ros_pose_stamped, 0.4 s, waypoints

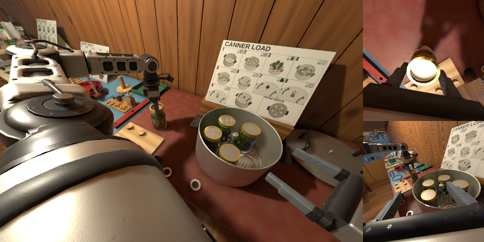R 355 -4 255, 17 97 -17, 99 -17 0, 105. L 320 510 140, 0 0 -100, -49 -87 0, 72. Base. Head 49 45. Camera 94 61 519, 47 53 -70, 75 -66 0
right_pose: {position: {x: 0.3552, y: -0.0044, z: 0.2549}, orientation: {x: -0.586, y: -0.493, z: -0.492, w: 0.415}}
right_gripper: {position: 0.1054}
left_pose: {position: {x: 0.3200, y: 0.5097, z: 0.1396}, orientation: {x: 0.968, y: -0.251, z: 0.000, w: 0.000}}
left_gripper: {position: 0.0720}
base: {forward: 0.0000, left: 0.0000, turn_left: 0.000}
head: {pan: 0.851, tilt: 0.780}

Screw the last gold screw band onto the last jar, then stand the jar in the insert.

left_pose: {position: {x: 0.3199, y: 0.5096, z: 0.1298}, orientation: {x: 0.969, y: -0.246, z: 0.000, w: 0.000}}
left_gripper: {position: 0.0620}
base: {forward: 0.0000, left: 0.0001, turn_left: 0.000}
